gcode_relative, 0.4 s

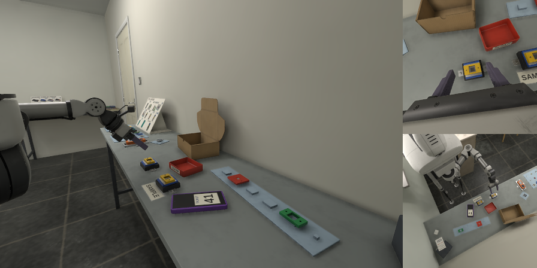R 632 324 110, 67 -11 -74, -17 -99 0, 72. Camera 318 -381 328, 66 71 -24, 73 -69 -2

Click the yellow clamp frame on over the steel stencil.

G91 G1 X-8.3 Y1.3 Z14.9
